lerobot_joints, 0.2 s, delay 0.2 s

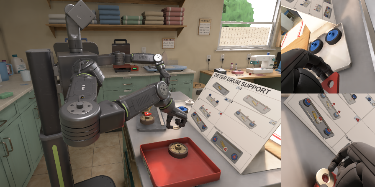R joints 118 113 -121 135 -124 64 -140, 369 -419 74, 0 -1 -100, 98 -20 0, 14, tips 14 20 91, 14 57 92, 6 36 56, -8 33 50, -18 34 45. L joints 91 20 -94 51 124 -67 -60, 632 65 111, 0 0 -100, -10 99 0, 29, tips 13 -19 104, 20 -60 106, 5 -61 105, -9 -36 47, -18 -35 43. Torso joints 716. Base. Camera -36 -900 434, 42 85 -31, 90 -45 -1
{"right_j1.pos": 117.5, "right_j2.pos": 112.8, "right_j3.pos": -120.6, "right_j4.pos": 134.6, "right_j5.pos": -124.2, "right_j6.pos": 64.4, "right_j7.pos": -139.6, "right_grip.pos": 18, "right_thumb_x.pos": 14.1, "right_thumb_y.pos": 20.0, "right_thumb_z.pos": 90.8, "right_index_x.pos": 14.5, "right_index_y.pos": 57.3, "right_index_z.pos": 92.1, "right_middle_x.pos": 5.5, "right_middle_y.pos": 36.4, "right_middle_z.pos": 55.5, "right_ring_x.pos": -8.2, "right_ring_y.pos": 33.4, "right_ring_z.pos": 49.8, "right_little_x.pos": -17.6, "right_little_y.pos": 33.9, "right_little_z.pos": 44.8, "left_j1.pos": 91.0, "left_j2.pos": 20.0, "left_j3.pos": -94.0, "left_j4.pos": 51.0, "left_j5.pos": 124.5, "left_j6.pos": -67.0, "left_j7.pos": -60.4, "left_grip.pos": 36, "left_thumb_x.pos": 12.6, "left_thumb_y.pos": -18.6, "left_thumb_z.pos": 104.3, "left_index_x.pos": 19.9, "left_index_y.pos": -59.9, "left_index_z.pos": 105.7, "left_middle_x.pos": 5.0, "left_middle_y.pos": -60.5, "left_middle_z.pos": 105.4, "left_ring_x.pos": -8.7, "left_ring_y.pos": -35.8, "left_ring_z.pos": 47.4, "left_little_x.pos": -18.1, "left_little_y.pos": -35.0, "left_little_z.pos": 43.2, "t1.pos": 715.9, "forward.pos": 0.0, "left.pos": 0.0, "turn_left.pos": 0.0}

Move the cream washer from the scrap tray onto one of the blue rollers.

{"right_j1.pos": 116.1, "right_j2.pos": 88.9, "right_j3.pos": -122.2, "right_j4.pos": 135.3, "right_j5.pos": -121.2, "right_j6.pos": 58.5, "right_j7.pos": -130.8, "right_grip.pos": 0, "right_thumb_x.pos": 14.1, "right_thumb_y.pos": 26.9, "right_thumb_z.pos": 87.9, "right_index_x.pos": 15.6, "right_index_y.pos": 49.3, "right_index_z.pos": 88.8, "right_middle_x.pos": 5.5, "right_middle_y.pos": 37.4, "right_middle_z.pos": 53.5, "right_ring_x.pos": -8.2, "right_ring_y.pos": 34.4, "right_ring_z.pos": 47.8, "right_little_x.pos": -17.6, "right_little_y.pos": 33.9, "right_little_z.pos": 42.8, "left_j1.pos": 91.0, "left_j2.pos": 20.1, "left_j3.pos": -94.0, "left_j4.pos": 51.1, "left_j5.pos": 124.5, "left_j6.pos": -67.0, "left_j7.pos": -60.4, "left_grip.pos": 18, "left_thumb_x.pos": 13.1, "left_thumb_y.pos": -28.5, "left_thumb_z.pos": 102.4, "left_index_x.pos": 19.4, "left_index_y.pos": -55.7, "left_index_z.pos": 105.1, "left_middle_x.pos": 5.5, "left_middle_y.pos": -56.3, "left_middle_z.pos": 103.4, "left_ring_x.pos": -9.0, "left_ring_y.pos": -35.2, "left_ring_z.pos": 46.9, "left_little_x.pos": -17.8, "left_little_y.pos": -35.0, "left_little_z.pos": 43.3, "t1.pos": 715.9, "forward.pos": 0.1, "left.pos": 0.1, "turn_left.pos": 0.0}
